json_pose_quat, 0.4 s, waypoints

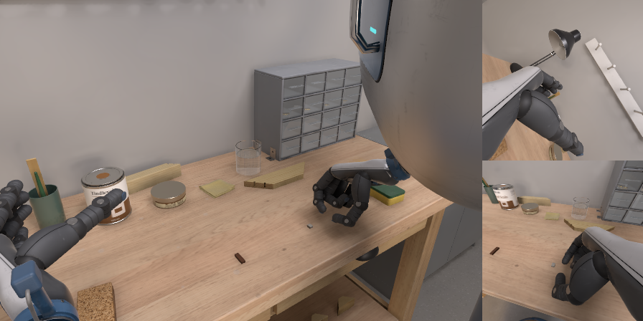R 163 -349 32, 39 35 -85, 67 -74 0, 13, tips 24 42 155, 25 90 157, 9 62 106, -14 57 94, -30 56 85. L 580 -3 258, 10 -98 15, -99 -11 0, 136, tips 21 15 175, 30 -148 177, 6 -149 178, -18 -150 173, -40 -147 146. Camera 217 357 526, 20 -87 -44, -98 -22 -2
{"right": {"position": [0.163, -0.349, 0.032], "rotation": [0.097, -0.897, -0.348, -0.256], "gripper": 0.013, "thumb": [0.024, 0.042, 0.155], "index": [0.025, 0.090, 0.157], "middle": [0.009, 0.062, 0.106], "ring": [-0.014, 0.057, 0.094], "little": [-0.030, 0.056, 0.085]}, "left": {"position": [0.580, -0.003, 0.258], "rotation": [0.507, 0.485, -0.436, 0.563], "gripper": 0.136, "thumb": [0.021, 0.015, 0.175], "index": [0.030, -0.148, 0.177], "middle": [0.006, -0.149, 0.178], "ring": [-0.018, -0.150, 0.173], "little": [-0.040, -0.147, 0.146]}}

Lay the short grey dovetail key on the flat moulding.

{"right": {"rotation": [0.096, -0.897, -0.348, -0.254], "gripper": 0.010, "thumb": [0.024, 0.043, 0.155], "index": [0.025, 0.089, 0.157], "middle": [0.009, 0.063, 0.106], "ring": [-0.014, 0.057, 0.093], "little": [-0.030, 0.056, 0.084]}, "left": {"rotation": [0.507, 0.485, -0.436, 0.564]}}
